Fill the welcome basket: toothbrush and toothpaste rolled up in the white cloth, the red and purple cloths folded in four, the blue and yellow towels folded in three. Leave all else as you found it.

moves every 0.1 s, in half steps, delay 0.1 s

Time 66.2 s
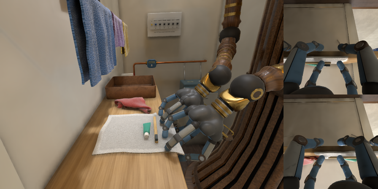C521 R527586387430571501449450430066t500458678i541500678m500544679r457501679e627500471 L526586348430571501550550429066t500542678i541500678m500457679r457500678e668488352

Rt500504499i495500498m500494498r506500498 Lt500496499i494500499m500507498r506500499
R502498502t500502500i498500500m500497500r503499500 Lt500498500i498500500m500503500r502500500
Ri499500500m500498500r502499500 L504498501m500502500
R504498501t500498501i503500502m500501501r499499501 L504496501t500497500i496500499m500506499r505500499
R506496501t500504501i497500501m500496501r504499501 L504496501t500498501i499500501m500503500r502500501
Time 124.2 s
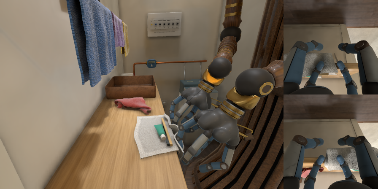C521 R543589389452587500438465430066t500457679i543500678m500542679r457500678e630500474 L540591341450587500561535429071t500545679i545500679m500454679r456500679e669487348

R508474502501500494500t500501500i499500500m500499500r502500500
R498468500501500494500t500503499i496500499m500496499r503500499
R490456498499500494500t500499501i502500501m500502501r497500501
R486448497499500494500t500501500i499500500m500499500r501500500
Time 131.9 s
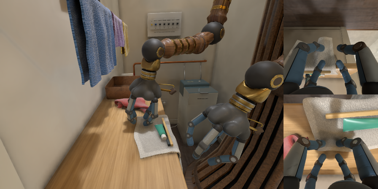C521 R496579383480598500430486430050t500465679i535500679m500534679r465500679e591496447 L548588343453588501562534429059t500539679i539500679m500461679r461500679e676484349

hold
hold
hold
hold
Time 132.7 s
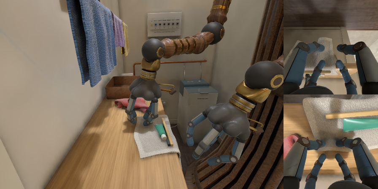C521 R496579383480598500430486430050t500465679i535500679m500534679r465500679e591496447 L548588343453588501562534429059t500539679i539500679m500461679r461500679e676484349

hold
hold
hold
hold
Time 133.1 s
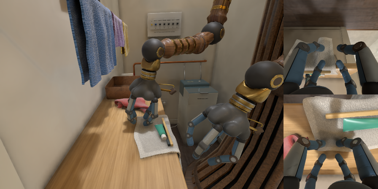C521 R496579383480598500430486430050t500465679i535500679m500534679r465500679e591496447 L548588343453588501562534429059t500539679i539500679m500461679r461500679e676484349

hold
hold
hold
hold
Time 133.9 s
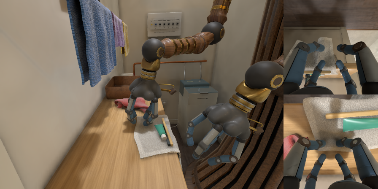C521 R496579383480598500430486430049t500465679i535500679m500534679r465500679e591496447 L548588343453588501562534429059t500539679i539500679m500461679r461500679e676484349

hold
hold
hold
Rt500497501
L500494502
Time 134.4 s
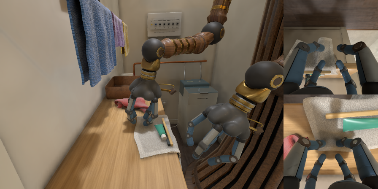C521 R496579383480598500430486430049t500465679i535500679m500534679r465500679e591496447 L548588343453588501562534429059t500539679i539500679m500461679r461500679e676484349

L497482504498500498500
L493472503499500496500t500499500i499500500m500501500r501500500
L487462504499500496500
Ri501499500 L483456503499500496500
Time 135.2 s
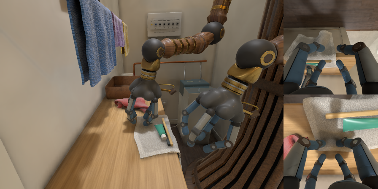C521 R496579383480598500430486430050t500465678i535500679m500534679r465500679e591496447 L542574344458591500564529429057t500538679i538500679m500462679r462500679e671487350

Rm500499500 L469474504501500494500t500499500i499500500m500501500r501500500
Rt500502500i496500499m500495498r505500498 L467484503502500492500
Rt500506498i491500496m500490496r509500496 L458490504500500492500
Rt500508497i488500495m500488495r512500495 L448496506500500492500t500499500i499500500m500501500r501500500
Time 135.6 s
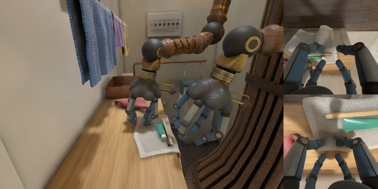C521 R496579383480598500430486430046t500465678i533500678m500532678r467500678e591496448 L534569344464593500565526429054t500537679i537500679m500463679r463500679e661492349

Rt500505498i493500497m500493497r507500497 L436498505500500492500
Rt500501500i499500500m500499500r501500500 L428498504500502492500
Rt500493504i510500505m500512505r490500505 L425498505500500492500
Rt500492504m500512504 L425498505500500492500t500499500i499500500m500501500r501500500
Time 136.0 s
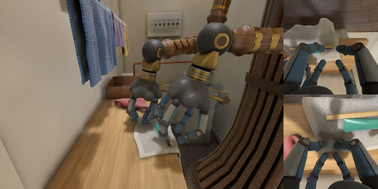C521 R496579383479598500430485430036t500470677i527500676m500526676r473500676e592496448 L517569345470595500567521428053t500536679i536500679m500464679r464500679e642498348

Rt500492504 L430498504500500492500
Rt500493503i505500502 L440498502499500494500
Rt500493502i505501501r499500500 L454498503501500496500
Ri506501501 L469498504501500496500
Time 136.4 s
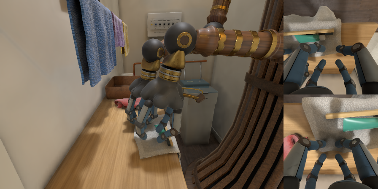C521 R496579383479598500430485430049t500467679i532499678m500535679r466500679e592496448 L503569346475597500568517429051t500535679i535500679m500464679r464500679e625501347

L481502502
Rt500494502i506501502 L487506502498500498500
L491514502
Ri504501502 L491518502500500498500
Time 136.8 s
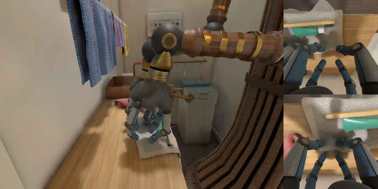C521 R496579383479598500430486430051t500465679i535500678m500535679r466500679e592496448 L500570346477597500568515428051t500535679i535500679m500464679r464500679e620501346

Rt500495502 L494522501
L494522501500500498500
L496522501
L498520502
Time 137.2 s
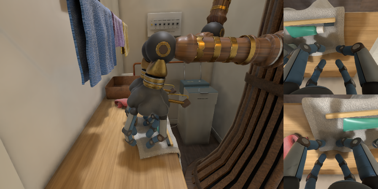C521 R496579383479598500430486430051t500465679i535500679m500535679r466500679e592496448 L498576346479598500568515429051t500535679i535500679m500464679r464500679e617501346

L500516502
L500510502
Rt500496502i504502502
Lt500501500
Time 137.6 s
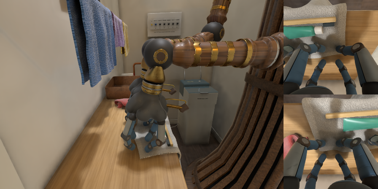C521 R496579383479598500430486430051t500465679i535500679m500535679r466500679e592496448 L498579346479598500568514429050t500534679i535500678m500464679r464500679e616501346

L502504502500500500500
Li500500501
hold
Lt500502501
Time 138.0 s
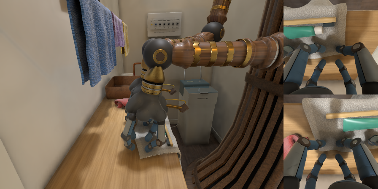C521 R496579383479598500430486430050t500465679i535500679m500535679r466500679e591496448 L498579346480598500568514428051t500534678i535500678m500464679r464500679e616501346

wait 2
R500504502500500502500 L500502502500500502500
R496504501499500504500 L494502501i502500501
R489504502499500504500i505501501 L487502502501500504500
R485504503499500506500t500497501i504501501 L484502501501500506500
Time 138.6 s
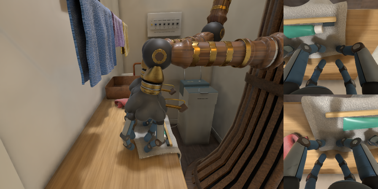C521 R495578383478598500430485430051t500464679i535500679m500535679r466500679e591496447 L496579346479598500568515428051t500535679i534500679m500464679r464500679e615501346

R483504503500500508500 L482504500500500508500
R481504502500500508500 L479504502500500508500
R479504502498500508500 L479502502500500508500
R477504503498500508500t500498501 L477504502500500510500i502499501
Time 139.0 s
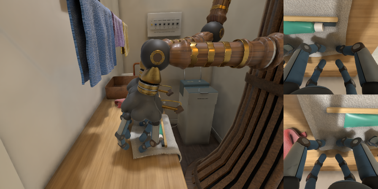C521 R490578383473596500431481430051t500464679i536500679m500535679r466500679e590496447 L491578346473596500567519428051t500535679i535501679m500464679r464500679e613501346

R477504503500500510500i502502501 L475504501500500510500
R477506503500500510500 L475504503500500510500t500502501
R477506503500500510500 L475504503500500510500
R477506503500500510500 L475504501500500510500
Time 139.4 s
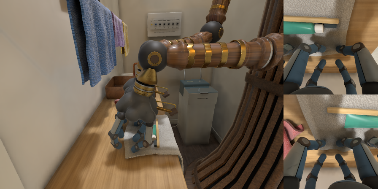C521 R485578383467594501432477430050t500465679i535500679m500535679r466500679e589495446 L485578346467595500566523428051t500535679i535500679m500464679r464500679e612501346

R477506503498500510500i502501501 L475504501500500510500i503499501
R477506503498500510500 L477504502500500508500
R479506504500500508500t500497501 L477504502500500508500
R479506504500500508500 L475504501500500510500
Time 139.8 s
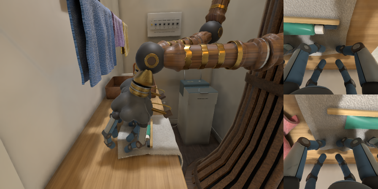C521 R480578383462593501434473430050t500466679i535501679m500535679r466500679e588495446 L479578346462593500565526428051t500535679i535500679m500464679r464500679e610501346

R477506503500500510500i502500501 L475504501500500510500t500503502
R477504503500500510500 L475504501500500510500i502500501
R477506503498500510500 L475504501500500510500
R475506503498500510500 L473506503500500510500
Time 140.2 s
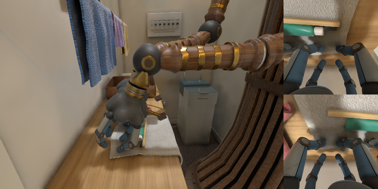C521 R475578383457590500435470430050t500466678i535501679m500535679r466500679e586495445 L474577346457590500563530428051t500535679i535499679m500464679r464500679e608501346

R477506503500500510500 L473506503500500510500i502501501
R477506503500500510500i502499501 L475506501500500508500
R477504503500500510500t500496502 L475506501502500509500
R479504504500500508500 L477506502500500508500t500504501
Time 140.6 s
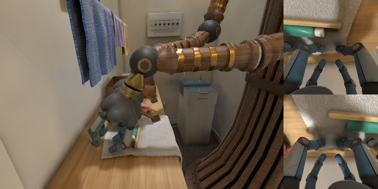C521 R470577383452588501437466430050t500466678i535500679m500535679r466500679e585494445 L468577346452588500561533428050t500534679i535500679m500464679r464500679e605500346

R481506502498500508500 L479506502500500508500
R483506503498500508500 L481506502500500508500
R487506504 L485504501501500506500
R489506502499500504500 L490506500501500506500
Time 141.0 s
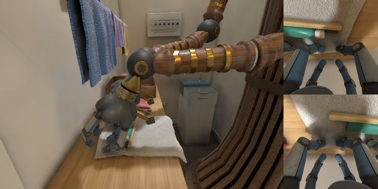C521 R466577383448586500439463430050t500466679i535500679m500535679r466500679e583493444 L464577346449586500560536428051t500535679i535500679m500464679r464500679e603500346

R493506503499500504500 L494506501
Rt500495502
Lt500504502
Li503500502
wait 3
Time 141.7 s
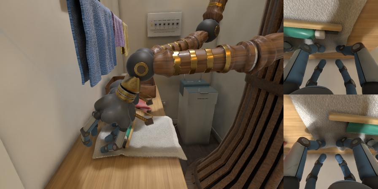C521 R465577383447585500439462430050t500466679i535500679m500535679r466500679e583493444 L463577346447585500559537428051t500535679i535500679m500464679r464500679e603500346

R503500505t500494502i503499501r499500500 L502498500
R503492505500500500500i504499501m500501500r498500500 L505490497
R505484503500500498500t500494502 L509482496t500504501
R510478502t500495501i503500500m500502500 L513476495i502500500
R512476502500500498500t500500499i500501499r499500500 L516472491t500499499i499500499
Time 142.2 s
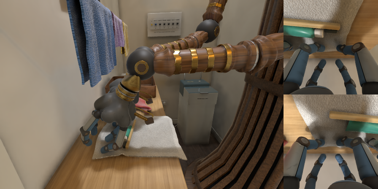C521 R466574383448586501439463430057t500459681i538499680m500536679r464500679e585494445 L464574345447585501559537429055t500539680i538500680m500464679r464500679e606501346

R512480502501500496500i500501499m500502500r498500500 L521474488i500500498m500498500r498500500
R512482500499500494500t500503499 L528478483i500500499
R515486497500500492500t500500499i502500500m500503500r497500500 L538482475500500498500t500501499i502500499m500497500r497500500
R519488496500502490500 L556484466501500496500i502500500
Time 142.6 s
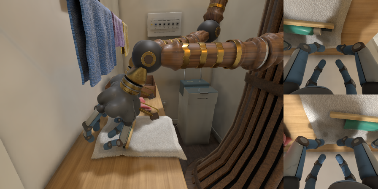C521 R468571383451587500438466430057t500461679i538500679m500538679r462500679e585494445 L469569342447585501559537429055t500538679i537500679m500463679r463500679e612501346

R522488494498502487500t500498500i502500500r498500500 L568482459501500496500t500502500i502500500m500498500r498500500
R526488493497502483500t500498500i502500500m500502500r498500500 L579484455499500496500t500502500i502500500m500498500r498500500
R526490491499504484500t500498500i503500500m500503500r497500500 L582486455499500494500t500503500i503500500m500497500r497500500
R525494489499504484500t500498500 L580490459499500494500
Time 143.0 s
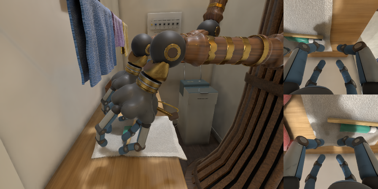C521 R473569381461592500433472431062t500459679i541500679m500540679r460500679e584493444 L485566332450587501560535429060t500540679i539500679m500460679r460500679e625501346

R523496488499502484500t500498500i502500500m500502500r497500500e488490479 L574494466t500502500i503500500m500497500r497500500
R519498486499502485500t500498500i502500500m500502500 L571498470499500496500t500502500
R519500477498502487500t500498500i502500500m500502500r498500500 L568500475501500496500t500503500i503500500m500497500r497500500
R520502473498504487500m500502500 L568500479501500496500e544492515
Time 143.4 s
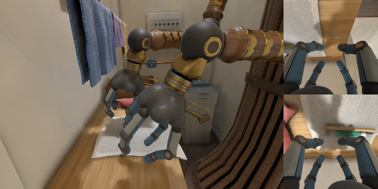C521 R478568377471596500429479433067t500457679i543500679m500543679r457500679e581491440 L501565324453588501561533428066t500543679i543500679m500457679r457500679e637499348

R521502467499504485500t500498500i502500500m500502500r498500500 L569500481499500496500t500502500i503500500m500497500r497500500
R517502465500504488500 L565500482t500502500
R515506466500504488500t500498500i502500500m500502500r498500500 L558500485500500498500t500502500i503500500m500497500r497500500
R514506470498502489500 L547500489t500502500
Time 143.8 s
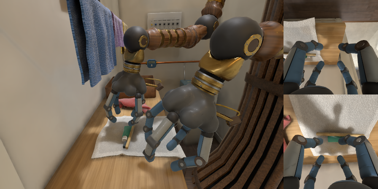C521 R483570369482598501425487436072t500454679i546500679m500545679r455500679e576488434 L517565319455589501562532428073t500546679i546500679m500454679r454500679e648496350

R509506475497502493500 L536500495t500502500i503500500m500498500r498500500
R507508483499502494500 L524502503i502500500
R505510487499502496500 L515504507t500502500m500498500r498500500
R504512489499502496500 L510506510500500502500t500501500
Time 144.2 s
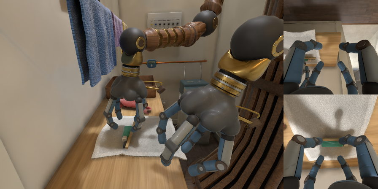C521 R484572364487599501423490437073t500453679i546500679m500546679r454500679e573485430 L522566319455590501562532429077t500548679i548500679m500452679r452500679e652495351

R504514491499502496500 L510508510499500504500t500501500i501500500
R504514493 L510506510499500504500t500501500m500499500r499500500
R505516497 L506504509499500504500
R502512498
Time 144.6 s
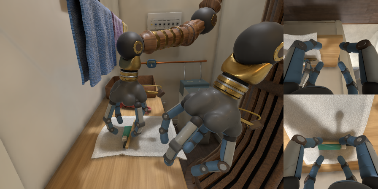C521 R485575362489599500422492438073t500453679i546500679m500546679r454500679e570483428 L524567320453588501562533428080t500550679i549500679m500451679r451500679e656494352

R502510500
R502512502
R502512502
R502508502
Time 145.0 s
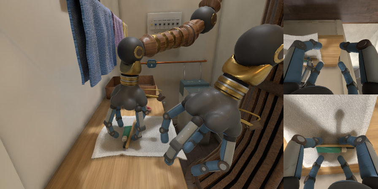C521 R485578362489599500422491438073t500453679i546500679m500546679r454500679e570482427 L524568320453588501561533428080t500550679i549500679m500450679r450500679e656494352

R502506502
Ri501500500
hold
hold
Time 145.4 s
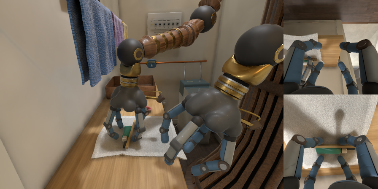C521 R485579362489599500422492438073t500453679i546500678m500546679r454500679e569482427 L524568320453588501561533428080t500550679i549500679m500450679r450500679e656494352

Rt500502500i498500500m500498500r503500499
Rt500505498i494500498m500493498r508500497
R504504503t500506498i492500498m500492498r509500497
hold
hold
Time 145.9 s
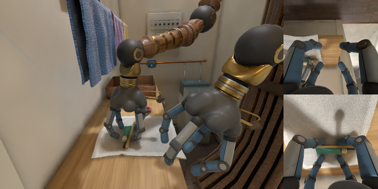C521 R485580362489599500422492438061t500459677i540500677m500539677r462500676e569482427 L524568320453588501561533428080t500550679i549500679m500450679r450500679e656494352

Rt500502500i497500500m500498500r502500500
hold
Rt500497502i503500502m500502502r496500503
Ri503500502r496500502
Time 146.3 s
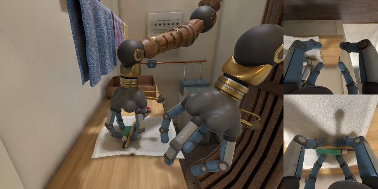C521 R485580362489599500422492438058t500460677i538500677m500538677r463500677e569482427 L524568320453588501561533428080t500550679i549500679m500450679r450500679e656494352

Rt500501500i498500500m500497499r502500500
Rt500503500i495500499m500493498r506500498
Rt500498501i502500501m500501500r499500500
Rt500501500i498500500m500498500r502500500
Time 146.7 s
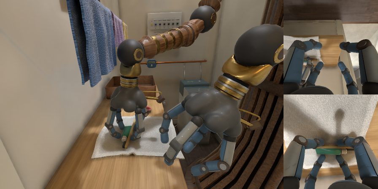C521 R485579362489599500422492438055t500461678i537500677m500535677r464500677e569482427 L524568320453588501561533428080t500550679i549500679m500450679r450500679e656494352

Rt500503499i496500499m500496499r504500499
Ri495500499r506500499
hold
R504502503i496500499m500497499
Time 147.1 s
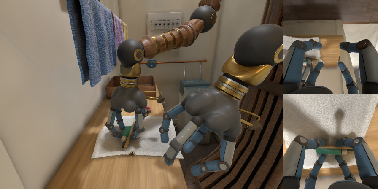C521 R485580362489599500422492438053t500462677i535500677m500534677r465500678e569482427 L524568320453588501561533428080t500550679i549500679m500450679r450500679e656494352

Rt500503500
hold
Rr504499498
Ri496500499m501496499r505499498
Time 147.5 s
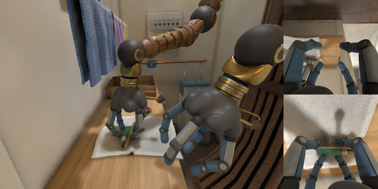C521 R485580362489599500422492438052t500462678i535500677m499534677r465501678e569482427 L524568320453588501561533428080t500550679i549500679m500450679r450500679e656494352

R504502503t500503499
hold
hold
hold
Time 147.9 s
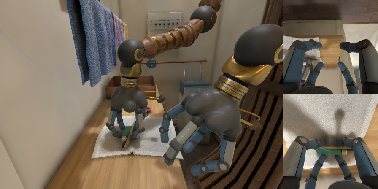C521 R485580362489599500422492438051t500463677i534500677m500534677r465501678e570482427 L524568320453588501561533428080t500550679i549500679m500450679r450500679e656494352

hold
hold
hold
hold
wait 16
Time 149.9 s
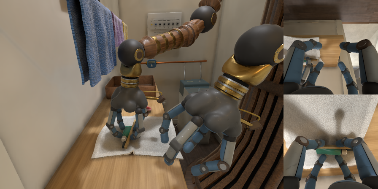C521 R485580362489599500422492438051t500463677i534500677m500534677r465501678e570482427 L524568320453588501561533428080t500550679i549500679m500450679r450500679e656494352

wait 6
R504498503
R504492503
R504486503
R504484503500498500500
R506484501
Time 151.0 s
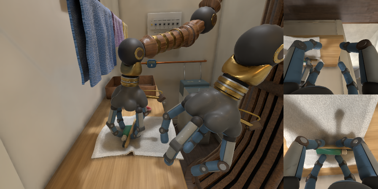C521 R485578362489599500422492437051t500463678i534499677m500534677r465501678e571483428 L524568320453588501561533428080t500550679i549500679m500450679r450500679e656494352

R506488501 Li501500500
R509492504500498500500 L504498501
R513496505 L504498499
R519498506500496500500 L507496497
